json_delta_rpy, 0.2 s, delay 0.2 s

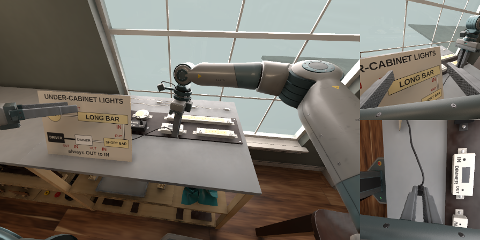R 537 97 117, -23 12 -97, 96 -12 -24, 13. L 461 472 274, 76 -55 -35, -45 -83 32, 128. Base. Head 9 42. Camera 137 16 569, 73 11 -68, 15 -99 0

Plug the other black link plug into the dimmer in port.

{"right": {"position": {"x": 27.6, "y": 20.9, "z": 2.4}, "rotation": {"roll": 10.9, "pitch": -5.5, "yaw": -3.9}, "grip": 0.00}}
